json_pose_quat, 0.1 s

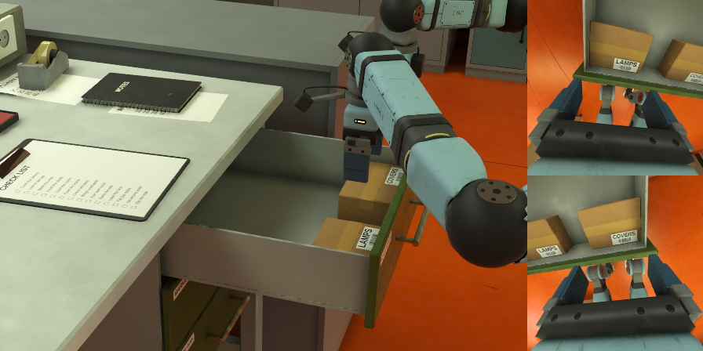R 618 -74 237, 1 0 -100, 0 -100 0, 94. L 617 185 237, 0 0 -100, 0 -100 0, 94. Camera 381 1433 855, 27 -85 -46, -95 -31 1
{"right": {"position": [0.618, -0.074, 0.237], "rotation": [0.000, 1.000, -0.002, 0.003], "gripper": 0.094}, "left": {"position": [0.617, 0.185, 0.237], "rotation": [0.000, -1.000, -0.002, -0.001], "gripper": 0.094}}

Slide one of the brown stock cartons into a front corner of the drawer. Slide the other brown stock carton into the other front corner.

{"right": {"position": [0.614, -0.075, 0.249], "rotation": [0.000, 1.000, -0.002, 0.001]}, "left": {"position": [0.614, 0.185, 0.248], "rotation": [0.001, -1.000, -0.002, 0.001], "gripper": 0.093}}
